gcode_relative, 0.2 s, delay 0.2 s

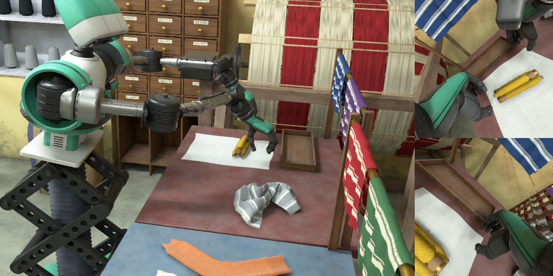R 646 122 866, 3 0 -100, 100 4 3, 36, tips 15 22 125, 21 72 125, 4 72 125, -12 73 121, -27 74 110. L 572 319 905, -3 0 -100, -99 16 3, 36, tips 15 -21 124, 21 -72 125, 4 -72 125, -13 -73 122, -28 -75 110. Base. Camera 562 -1357 1513, -7 92 -39, 100 9 3

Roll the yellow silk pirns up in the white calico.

T1 G91 G1 X0.8 Y-0.8 Z-7.2 A0.0 B0.0 C0.0 S35.5
T2 G91 G1 X28.7 Y0.7 Z-15.8 A-0.4 B-0.4 C-0.7 S36.1
